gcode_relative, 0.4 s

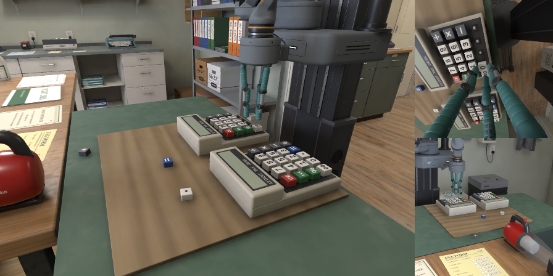R 268 112 87, 0 1 -100, -87 -50 0, 27. Camera 663 676 328, -37 -83 -43, -91 41 0

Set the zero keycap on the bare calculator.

G91 G1 X-0.3 Y-0.5 Z-15.0 A0.0 B0.0 C-0.5 S23.0
